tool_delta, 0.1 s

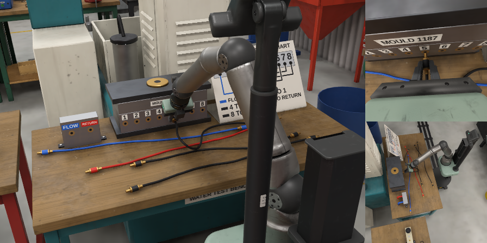R -58 705 1406, -20 80 56, 94 0 33, 17. Camera 774, -1 46 89, 100 3 0

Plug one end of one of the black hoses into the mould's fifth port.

R508500506500500500483
